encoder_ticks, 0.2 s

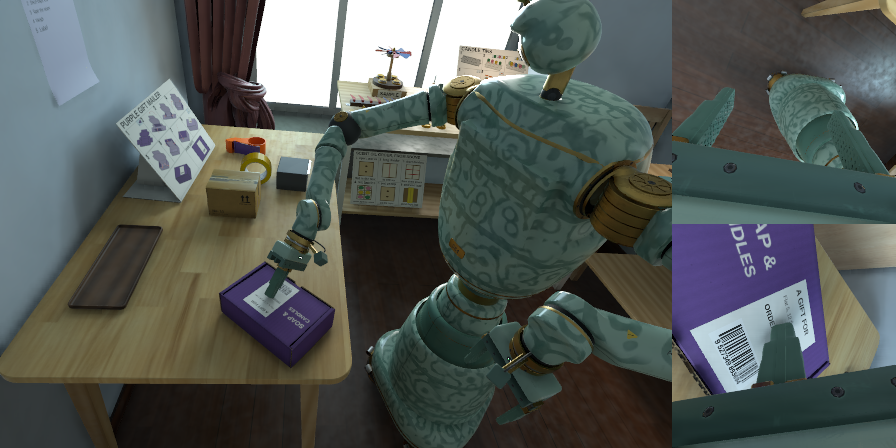R joints 75 27 -99 83 48 -41 -29, 607 -66 824, 57 36 -74, 63 39 67, 0. L joints 90 89 -99 136 105 -83 69, 323 329 930, 7 -16 -98, -4 -99 16, 93. Torso joints 325. Base. Camera 746 528 1516, -34 -71 -61, -93 35 11
2902,2359,923,2991,2599,1581,1720,0,3073,3063,927,3599,3246,1109,2836,93,325,0,0,2048

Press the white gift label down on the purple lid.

2895,2352,922,2976,2593,1591,1717,0,3073,3060,926,3595,3247,1109,2834,93,325,0,0,2048
